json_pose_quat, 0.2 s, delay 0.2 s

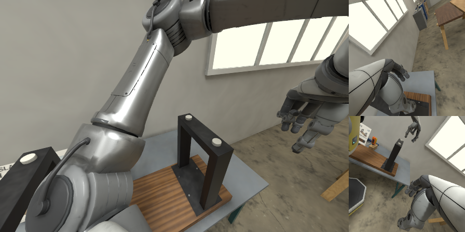R 336 -457 1163, 0 1 -100, 59 81 0, 68, tips 12 8 134, 24 93 135, 7 93 135, -12 94 131. L 463 11 1240, 0 0 -100, -96 -27 0, 64, tips 12 -10 134, 26 -91 135, 7 -91 135, -11 -43 71. Base. Head 45 30. Camera 118 61 1415, 61 61 -50, 71 -71 0
{"right": {"position": [0.336, -0.457, 1.163], "rotation": [0.001, -0.311, -0.950, -0.002], "gripper": 0.068, "thumb": [0.012, 0.008, 0.134], "index": [0.024, 0.093, 0.135], "middle": [0.007, 0.093, 0.135], "ring": [-0.012, 0.094, 0.131]}, "left": {"position": [0.463, 0.011, 1.240], "rotation": [0.000, -0.796, 0.606, 0.001], "gripper": 0.064, "thumb": [0.012, -0.010, 0.134], "index": [0.026, -0.091, 0.135], "middle": [0.007, -0.091, 0.135], "ring": [-0.011, -0.043, 0.071]}, "base": [0.000, 0.000, 0.000], "head": [0.784, 0.523]}

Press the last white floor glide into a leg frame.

{"right": {"rotation": [0.000, -0.311, -0.950, -0.002], "thumb": [0.012, 0.009, 0.134], "index": [0.024, 0.092, 0.135]}, "left": {"position": [0.462, 0.008, 1.241], "rotation": [-0.002, -0.795, 0.607, -0.001], "gripper": 0.065, "ring": [-0.011, -0.043, 0.070]}}
